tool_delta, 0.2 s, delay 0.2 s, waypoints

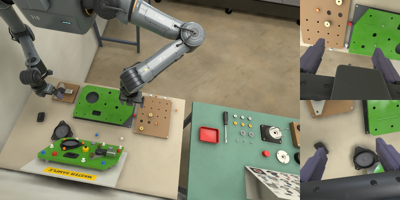R -540 915 415, 1 100 0, 99 -1 -16, 94. L -52 815 334, 0 100 0, -99 0 16, 94. Base. Camera 1135, 5 92 40, 100 -5 0

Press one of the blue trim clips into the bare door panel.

R500500500501500500500 L500500500 B556603498
